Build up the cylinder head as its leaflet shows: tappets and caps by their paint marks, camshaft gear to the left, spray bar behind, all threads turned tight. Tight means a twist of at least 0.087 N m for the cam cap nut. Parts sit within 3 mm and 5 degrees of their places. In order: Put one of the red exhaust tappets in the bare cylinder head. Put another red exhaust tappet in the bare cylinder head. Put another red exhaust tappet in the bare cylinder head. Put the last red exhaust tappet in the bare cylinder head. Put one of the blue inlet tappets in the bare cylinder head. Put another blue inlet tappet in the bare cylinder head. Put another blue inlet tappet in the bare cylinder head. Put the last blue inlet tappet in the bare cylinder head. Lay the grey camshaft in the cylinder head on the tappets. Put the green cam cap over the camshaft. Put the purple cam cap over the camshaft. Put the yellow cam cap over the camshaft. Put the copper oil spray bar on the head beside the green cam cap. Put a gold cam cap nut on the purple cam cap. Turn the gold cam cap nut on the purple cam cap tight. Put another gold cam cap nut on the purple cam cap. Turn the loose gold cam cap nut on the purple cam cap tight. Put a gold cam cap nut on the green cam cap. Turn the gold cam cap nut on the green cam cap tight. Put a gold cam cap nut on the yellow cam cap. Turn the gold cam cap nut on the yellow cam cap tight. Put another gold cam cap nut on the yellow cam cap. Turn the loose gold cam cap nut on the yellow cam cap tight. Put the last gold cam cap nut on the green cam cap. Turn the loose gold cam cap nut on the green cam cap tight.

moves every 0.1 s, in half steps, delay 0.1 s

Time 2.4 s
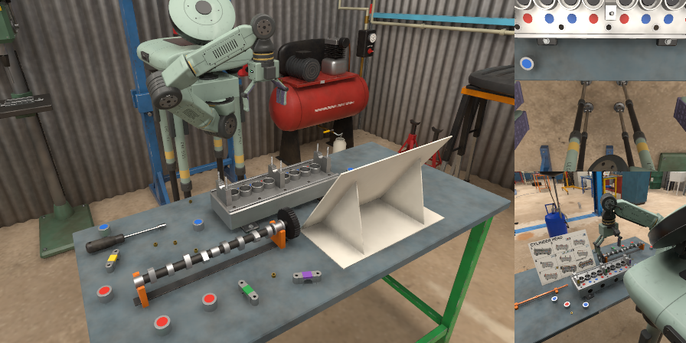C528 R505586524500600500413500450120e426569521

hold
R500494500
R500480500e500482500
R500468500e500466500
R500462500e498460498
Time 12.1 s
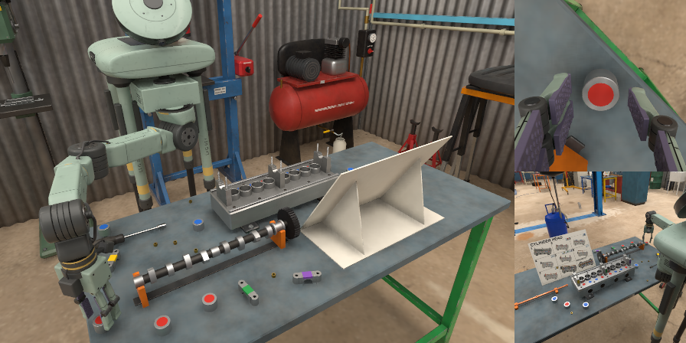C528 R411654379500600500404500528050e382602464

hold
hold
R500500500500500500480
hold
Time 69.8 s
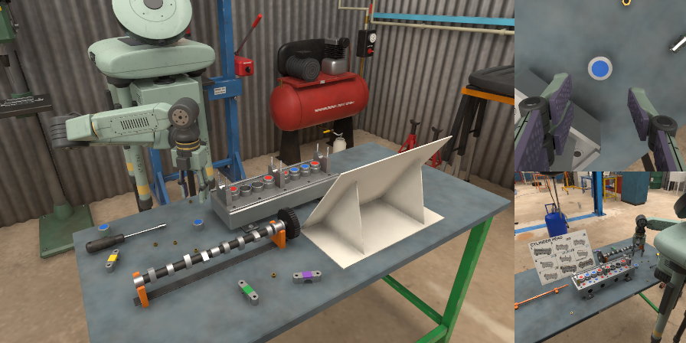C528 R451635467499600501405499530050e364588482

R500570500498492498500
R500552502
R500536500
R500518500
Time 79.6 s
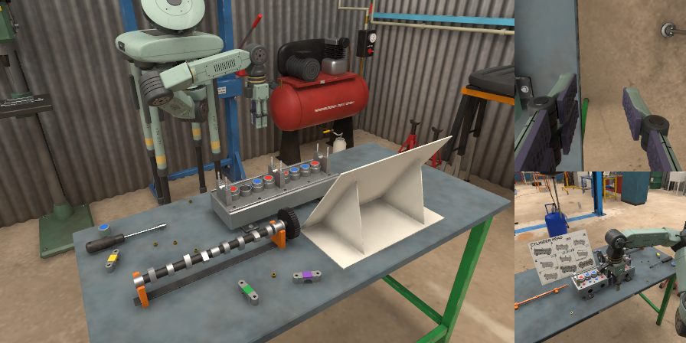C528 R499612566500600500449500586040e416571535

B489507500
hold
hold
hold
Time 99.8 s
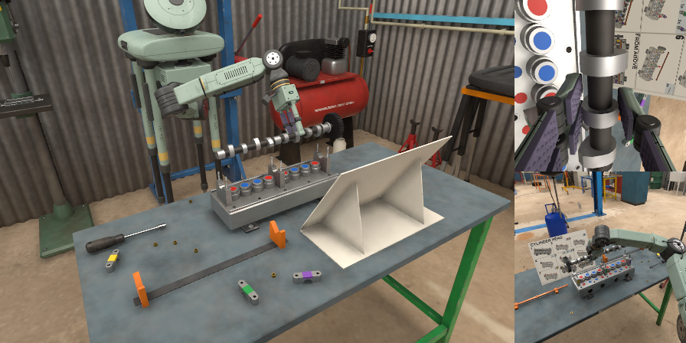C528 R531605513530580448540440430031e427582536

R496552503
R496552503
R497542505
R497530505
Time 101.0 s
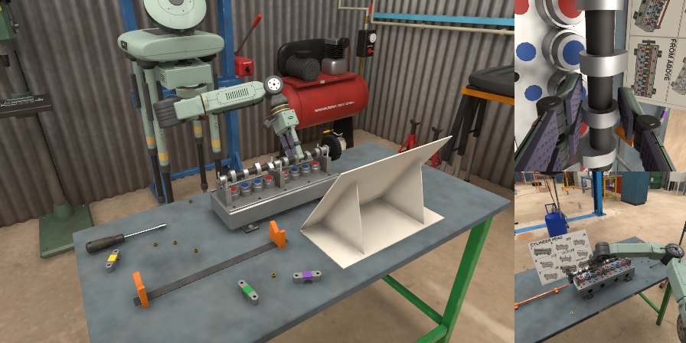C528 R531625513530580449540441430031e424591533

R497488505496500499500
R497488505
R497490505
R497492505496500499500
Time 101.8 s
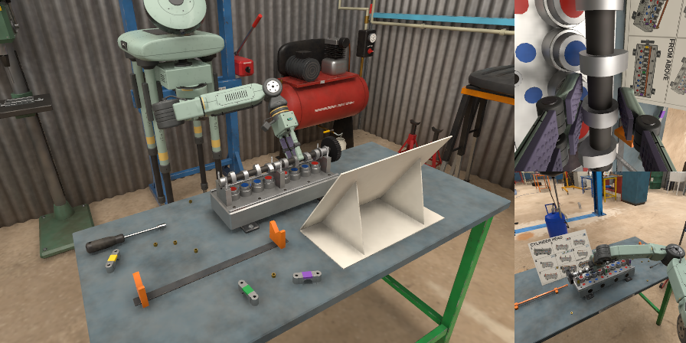C528 R531627513531579447539438432031e423592533

R497498505
R496498503
R498496502
R498496502
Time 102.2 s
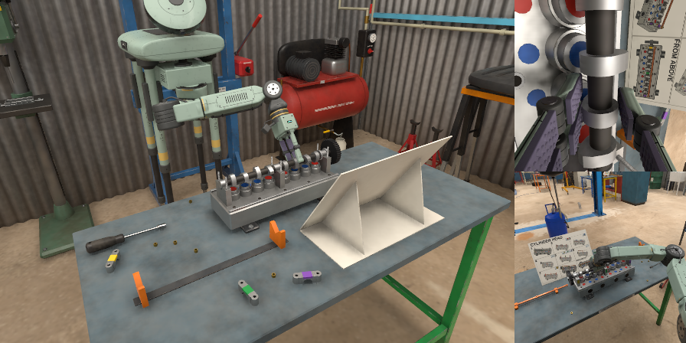C528 R530629513531579447539438432031e423593533

R498496502
R498500500
hold
R500500500
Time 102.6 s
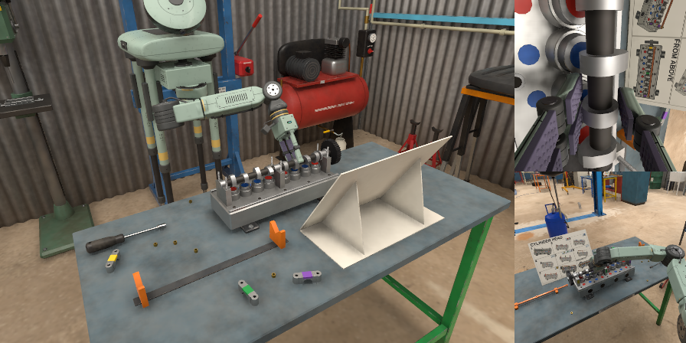C528 R531629513531578446539438432031e423594532

hold
hold
R498490502498500500500
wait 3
R497488505
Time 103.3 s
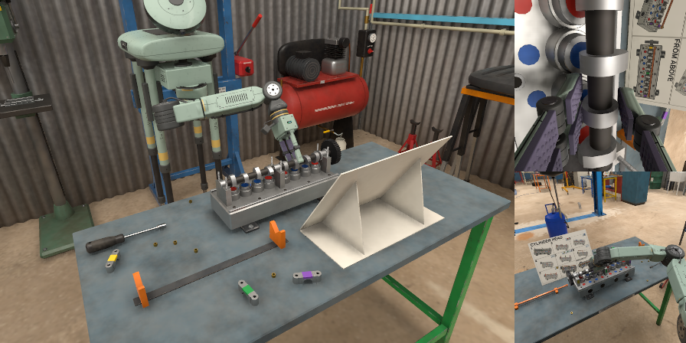C528 R531629513531578446539438432031e423594532

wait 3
R500498500500500500511
hold
hold
R498504502
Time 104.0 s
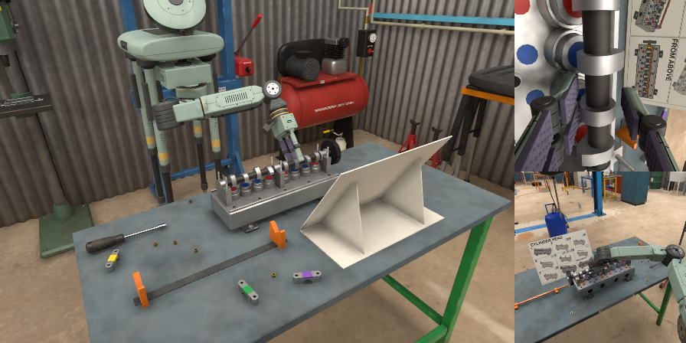C528 R531628513532578446538438432041e423594532

hold
hold
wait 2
R497498505
R494492509
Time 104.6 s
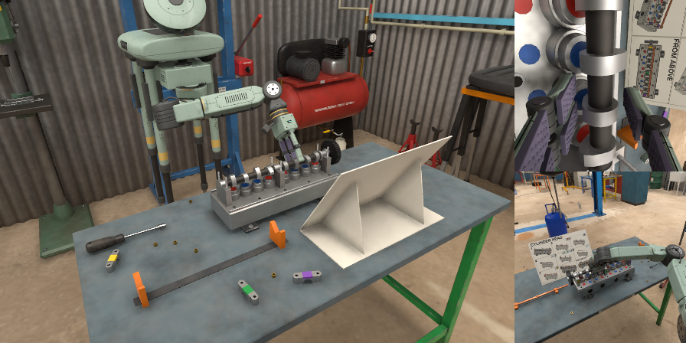C528 R530629513531578446538438432042e423593532

R491476516
R489458518
R492436514
R497422507
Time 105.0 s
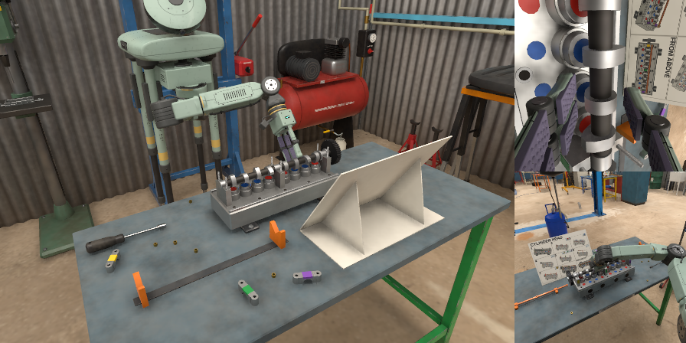C528 R529624516531578446538438432042e422591533

R500416502
R500416502
R500416500
R500424500
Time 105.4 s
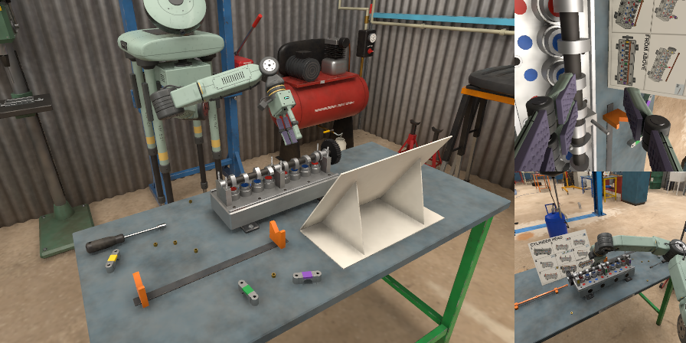C528 R528608517531578446539438432042e423583536

R502442500
R502464500
R500484500
hold
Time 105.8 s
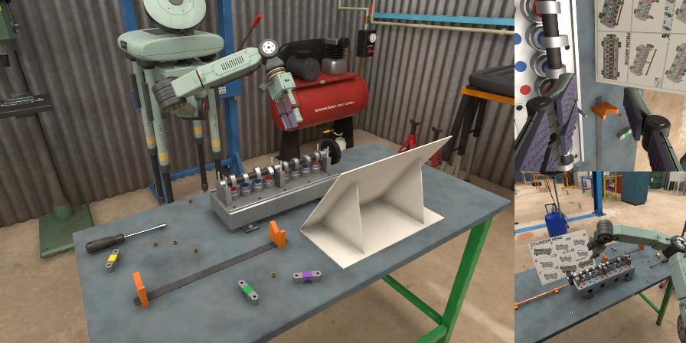C528 R528595517531579447539438432042e425578538

hold
hold
B503500500
B511499500
B524497500
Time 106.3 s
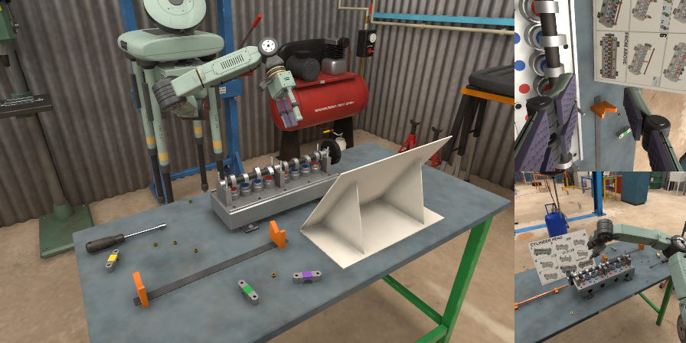C528 R528594517531578446538438432042e425577538

B537495500
B548494501
B556493501
B562492501
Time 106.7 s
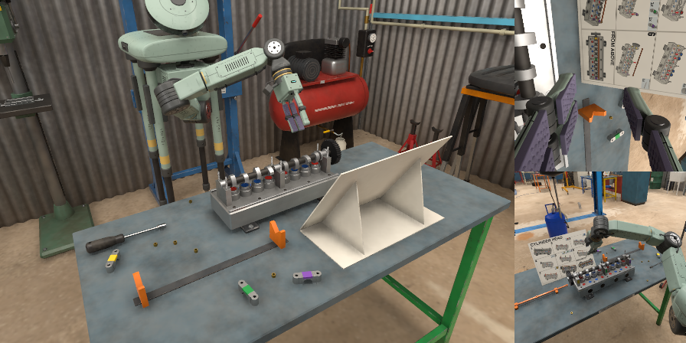C528 R534594504531578446538438432042e431577525

B566491500
B566492500
B565492501
B559493501
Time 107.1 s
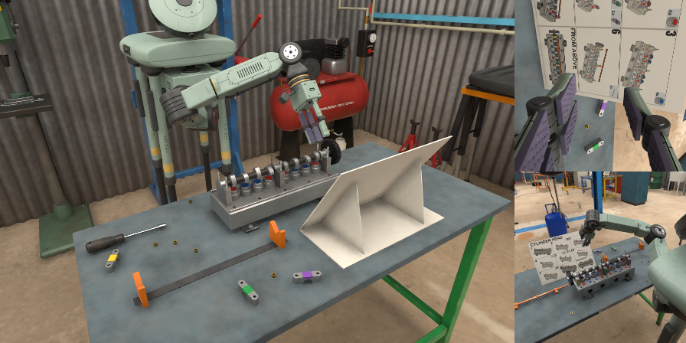C528 R545594479531578446539438432042e442577500

B552493501
B544494500
B533496500
B521498500
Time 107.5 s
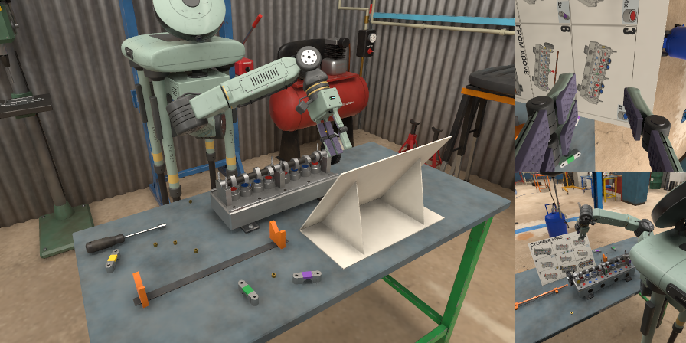C528 R554595459531579447539438432042e451577480

hold
hold
hold
hold
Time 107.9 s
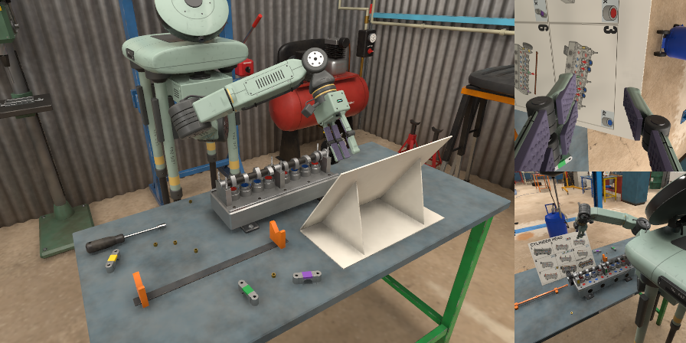C528 R557595454531578447539438432042e453577475

hold
hold
hold
R493502495505500503504
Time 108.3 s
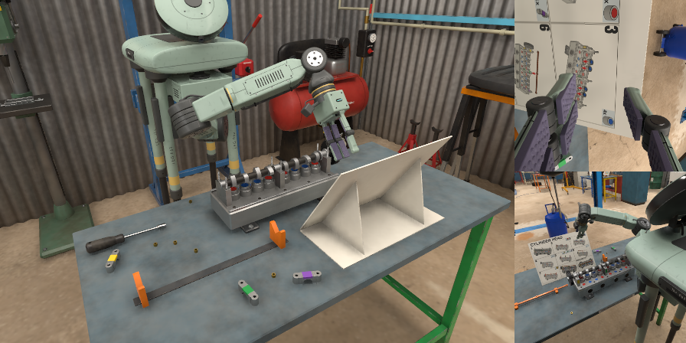C528 R556595454531578446539438432042e453577475

R482504491510498508508
R459510479514498510500
R439516467514498510507
R420522452514498510500
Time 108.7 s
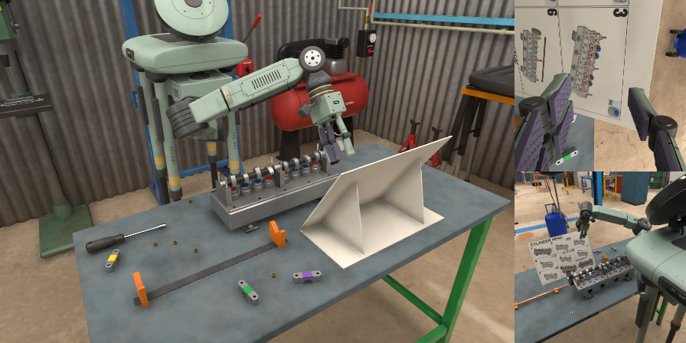C528 R551596451528584453543445428051e452578475

R413522449512498508503
R409522448512498508500
R409522450510498508504
R408524446510498508500
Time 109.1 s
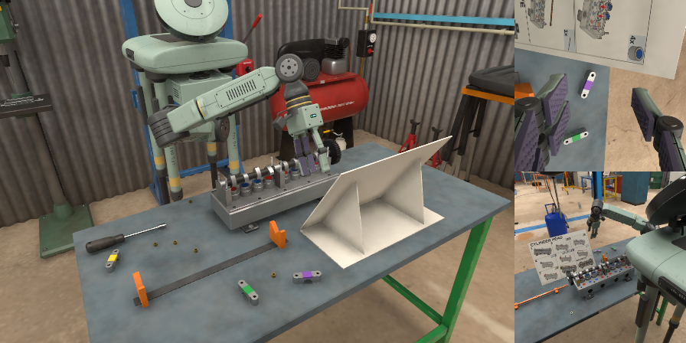C528 R533600441524589460547454425057e438583474

R408526446512498508505e448532504
R412534443514498510500
R420542442514498512506
R430552440516498511500e475502509
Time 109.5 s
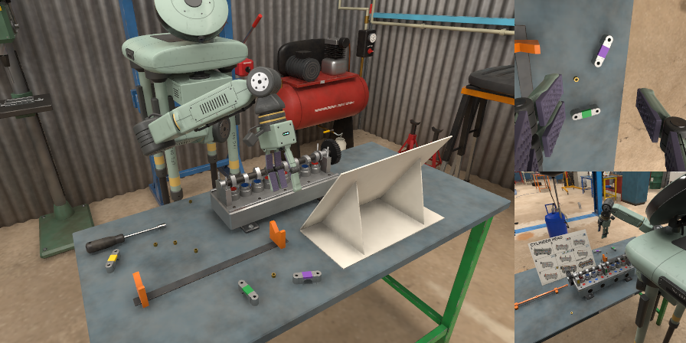C528 R514607430519593469551464422065e427590475

R438560438516498511506e487500505
R447568437514498512500
R458576437512498510504
R464580438512498508500
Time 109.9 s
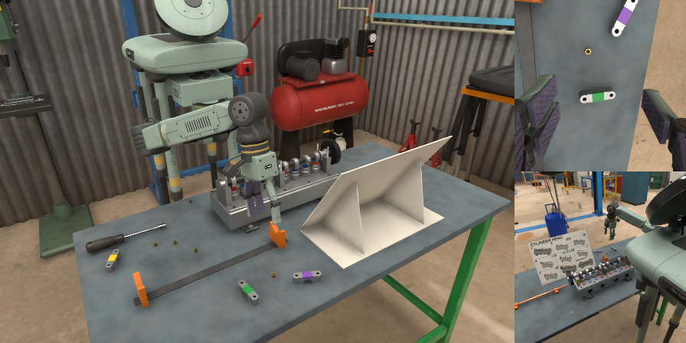C528 R502620417512597480555477419074e424592475

R464582440512498508505
R467586441512498510500
R472586446512498510507
R475584456514498510500
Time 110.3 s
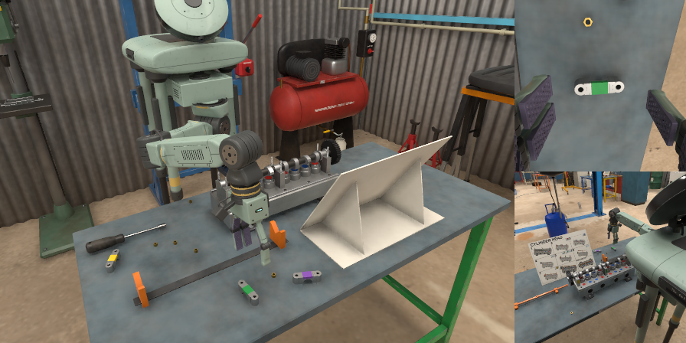C528 R494637404506599490557488419082e428599472

R482574469516496511503
R491554485512498508500
R499534494
R500516500500500502500
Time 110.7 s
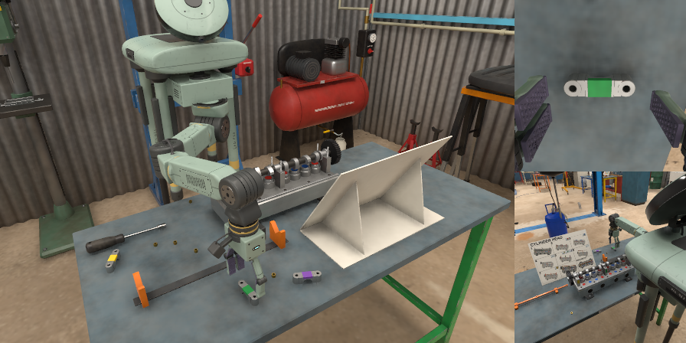C528 R491651399501600500559500419088e436605469

hold
R502500500
hold
hold
hold
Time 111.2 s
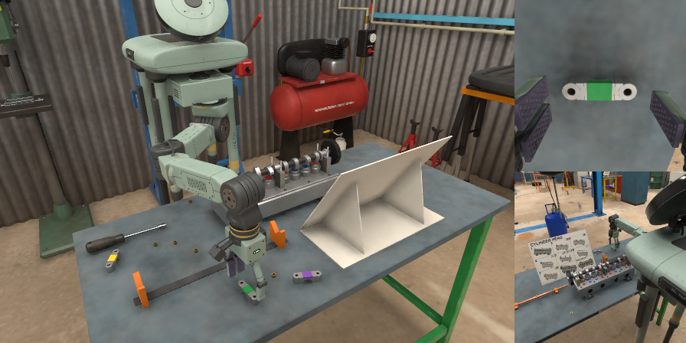C528 R491652399500600500559500419088e437605469

R500506500
R498514500
R498522500
R500524500
R500522502
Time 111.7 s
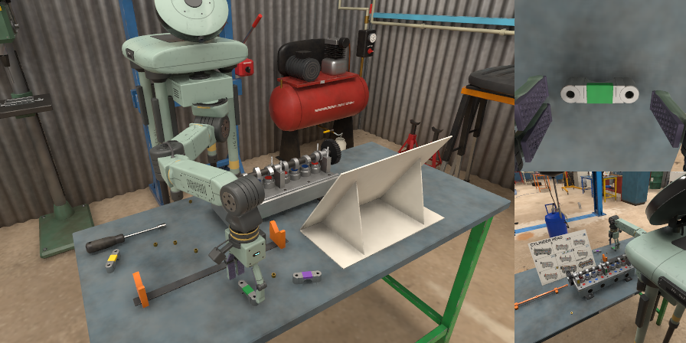C528 R491655399500600500559500419088e436607469

R500518502
R500510500
hold
hold
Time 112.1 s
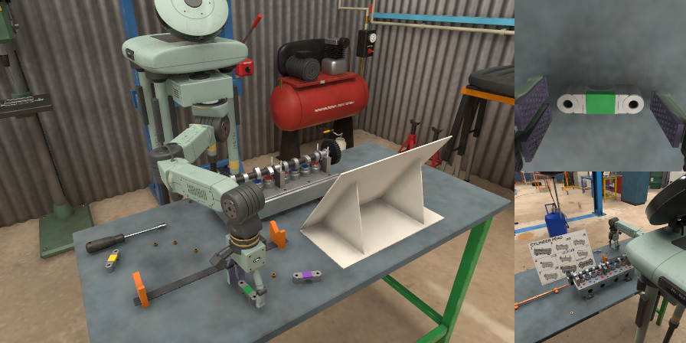C528 R491658399500600500559500419088e436609469

R500500500500500500478
hold
hold
hold
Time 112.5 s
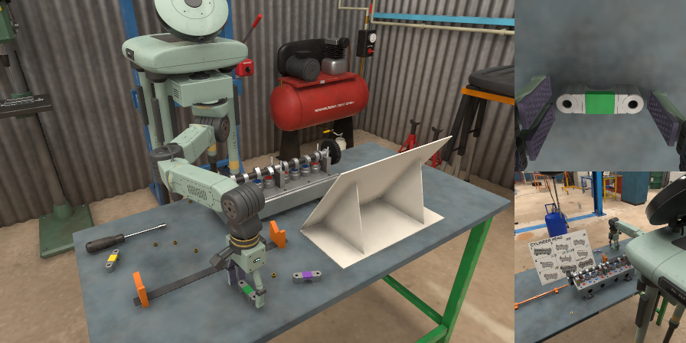C528 R491658399500600500559500419079e436609469

hold
hold
hold
hold
R500488500
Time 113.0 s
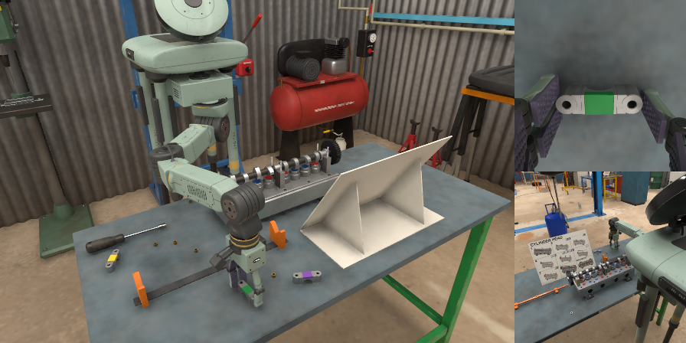C528 R491658399500600500559500419070e436609469

R500476502500496500500
R501462506498474500500
R503456514500450500500
R505452528500438500500
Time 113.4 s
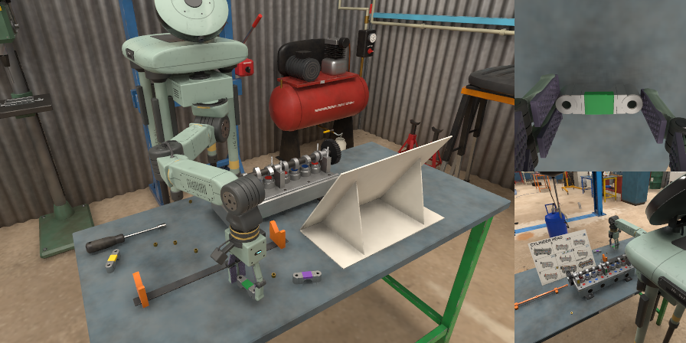C528 R491653400500600499568500427070e435606469

R510452543500434500500
R513450561500432500500
R516446574502432500500e466456516
R518448586502434500500e464438523
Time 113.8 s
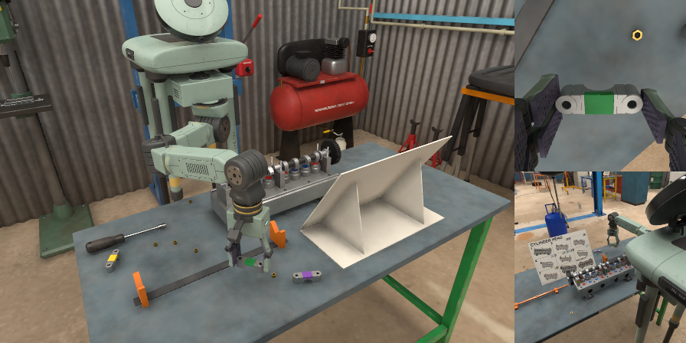C528 R494643410500600499594500467070e431602471

R519454592502440502500e466446525
R520458598502442502500
R520460598502444500500
R520462596504440499500
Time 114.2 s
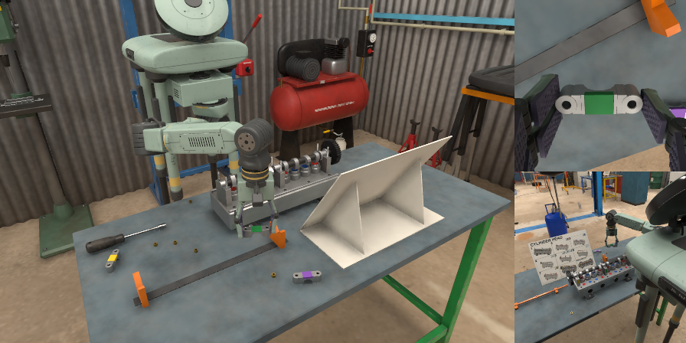C528 R498633429500600499599501510070e423591476

R520462594502436500500e485474515
R521464592502434502500e489462518
R522464594502432502500e494470513
R522464594502432500500
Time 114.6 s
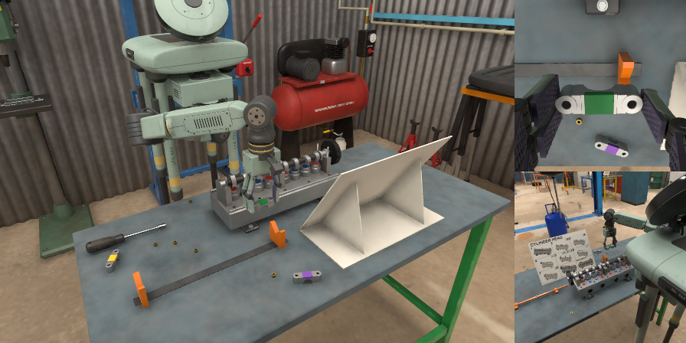C528 R502626449500600499584501554070e420586479

R521464592502432500500
R519464592502436502500
R522462596502438502500
R523462600502442500500
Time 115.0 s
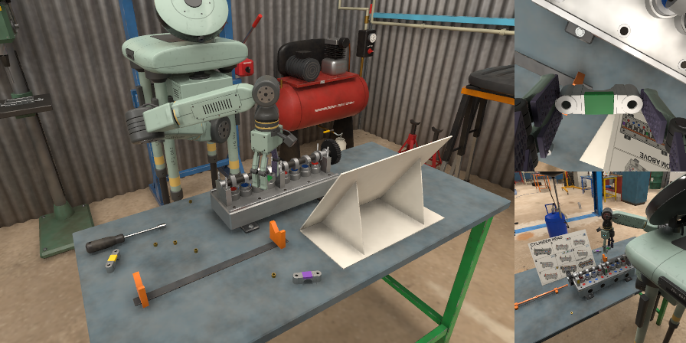C528 R506618468500600499549501587070e420583480

R523466600504444499500
R522470598502442502500
R522476594502438502500
R519484580502434500500e528482497
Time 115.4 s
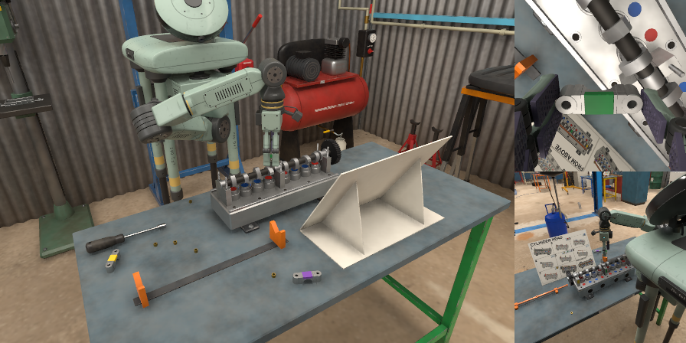C528 R510612488500600499510501600070e425581479

R514494565502432500500e524488498
R510506543502436500500e521508490
R507516527502440500500e511508494
R504522511502460500500e498500500
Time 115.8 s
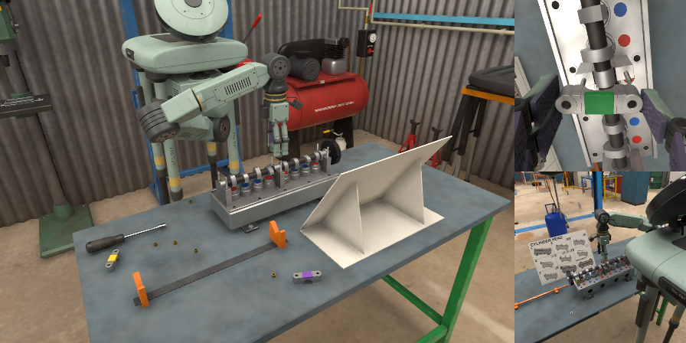C528 R513611500500600499462501593070e431580477

R501520504500480500500
R500514502
hold
hold
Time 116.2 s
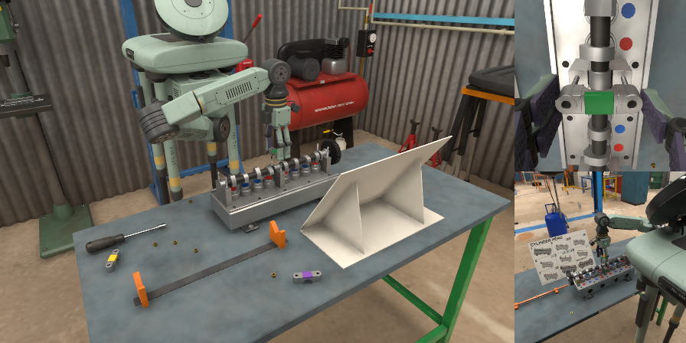C528 R513615501500600500450500586070e431581477

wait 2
R500502500502502500500
R498504500502504500500
R498508498
R500510500
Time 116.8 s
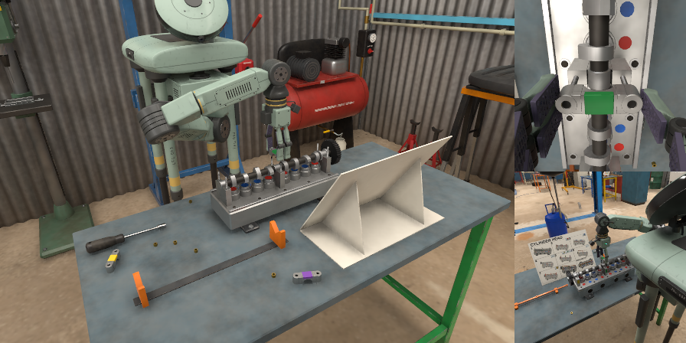C528 R513615502500600500451500587070e431581477

R500512500
R500510500
R500510500
R500510500
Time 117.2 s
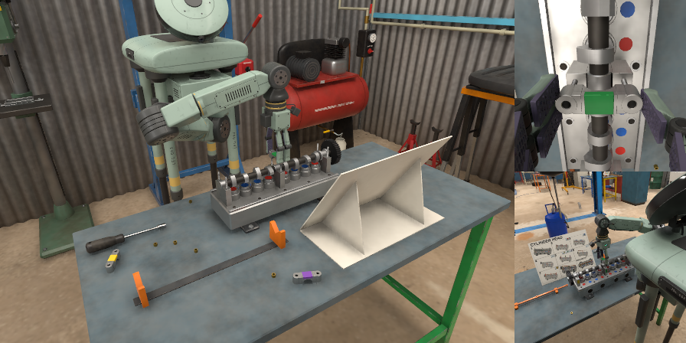C528 R513618501500600500451500587070e430582477

R500512500
R500510500
R500510500
R500510500
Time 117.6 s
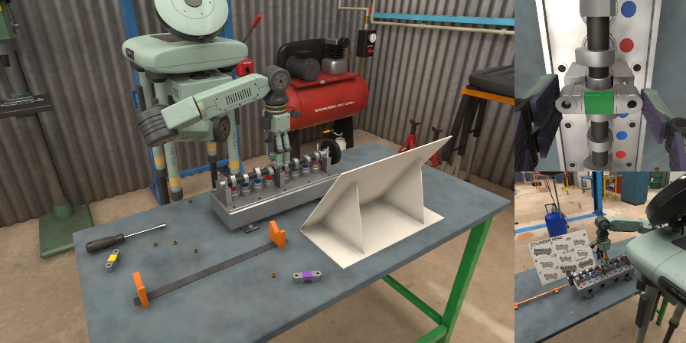C528 R513620502500600500451500587070e430583476

R500510500
R500510500
R500510500
R500510500
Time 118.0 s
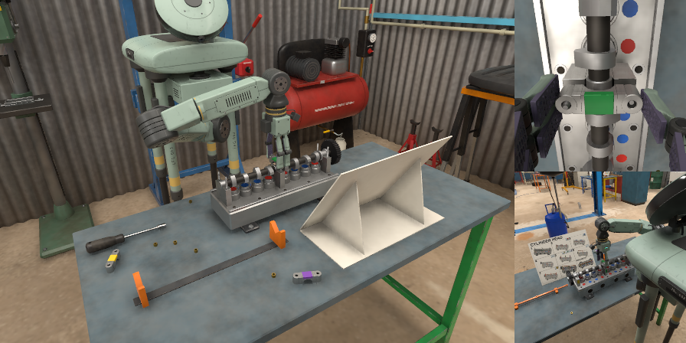C528 R513622501500600500451500587070e430584476

R500510500
R500510500
R500510500
R500508500
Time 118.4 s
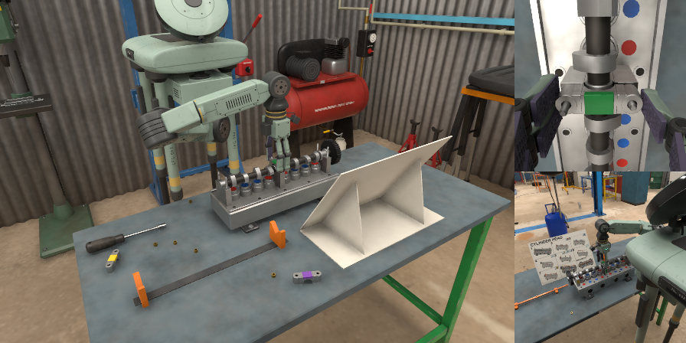C528 R513624501500600500451500587070e429585476

hold
hold
R500500500
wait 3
R500500500500500500510
